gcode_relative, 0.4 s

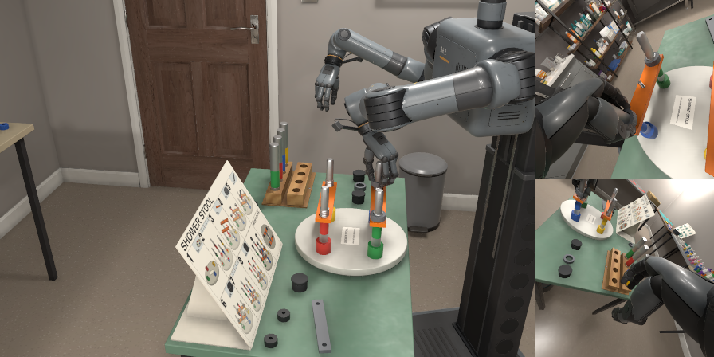R 322 -524 233, 0 0 -100, 65 76 0, 49, tips 16 14 123, 27 80 124, 6 80 125, -13 40 67. L 298 -38 174, 0 0 -100, 49 -87 0, 29, tips 17 -23 123, 25 -68 124, 6 -70 124, -14 -43 57. Base. Camera 800 1314 916, -12 -88 -46, -99 15 -3

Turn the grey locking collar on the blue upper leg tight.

T1 G91 G1 X0.0 Y0.0 Z0.0 A0.0 B0.0 C0.0 S49.8
T2 G91 G1 X-0.6 Y-0.9 Z-1.1 A0.1 B0.4 C-38.7 S13.8
T2 M100 (thumb) 1.3 -10.2 -5.1
T2 M100 (index) 0.0 4.1 -0.9
T2 M100 (middle) 0.0 2.8 -0.7
